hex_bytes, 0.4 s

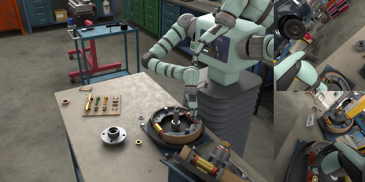R 244 731 965, -1 100 0, -11 0 -99, 12, tips 21 22 105, 18 56 106, 5 36 62. L 215 335 756, 0 100 -1, 84 0 54, 81, tips 13 10 103, 18 -89 104, 3 -90 105. Base. Camera 814, -2 51 86, 100 3 0

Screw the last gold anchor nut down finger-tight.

800800800800800800F117FF85D8037FD7B37FE800800800800800800800800800000800800800800800800800800800800800800
